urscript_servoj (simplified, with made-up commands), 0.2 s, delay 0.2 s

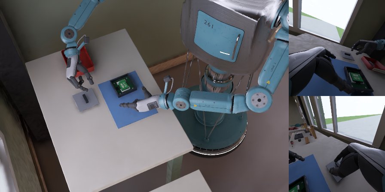R joints 55 63 -67 68 139 -42 -22, 541 -356 67, -5 71 -70, 100 7 0, 12, tips 15 27 124, 16 66 126, 6 43 74. L joints 53 10 -80 77 34 -16 89, 471 -177 48, -20 -86 -47, -98 22 3, 72, tips 16 12 123, 16 -106 124, 6 -44 74. Torso joints 337. Base. Camera 1101 369 1340, -43 -33 -84, -58 81 -2
right: servoj([0.9662, 1.1000, -1.1692, 1.1783, 2.4282, -0.7396, -0.3803])
right: rq_move(222)
right: set_thumb([0.015, 0.027, 0.124])
right: set_index([0.016, 0.066, 0.126])
right: set_middle([0.006, 0.043, 0.074])
left: servoj([0.9314, 0.1662, -1.4012, 1.3466, 0.6003, -0.2767, 1.5520])
left: rq_move(64)
left: set_thumb([0.016, 0.012, 0.123])
left: set_index([0.016, -0.106, 0.124])
left: set_middle([0.006, -0.044, 0.074])
set_torso([0.337])
set_base([0.000, 0.000, 0.0000])

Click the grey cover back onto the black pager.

right: servoj([0.8812, 1.2184, -1.2481, 1.4548, 2.4171, -0.1585, -0.0300])
right: rq_move(224)
right: set_thumb([0.015, 0.027, 0.125])
right: set_index([0.015, 0.066, 0.126])
left: servoj([0.9316, 0.1656, -1.4011, 1.3456, 0.6002, -0.2767, 1.5520])
